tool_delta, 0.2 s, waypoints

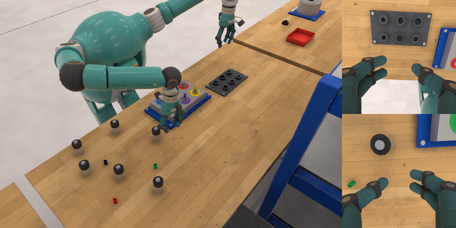R -11 746 703, -1 100 1, 68 -1 73, 34, tips 0 -26 145, 12 25 147, -12 25 146. L 243 629 1139, 0 100 1, -69 0 -73, 40, tips 0 29 145, 12 -28 147, -12 -27 146. Base. Camera 1700, -1 70 72, 100 2 0

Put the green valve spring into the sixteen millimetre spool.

R483450510500500500499t500500500i500500500m500500500 L500500500500500500501t500500500i500500500m500500500 B500500500
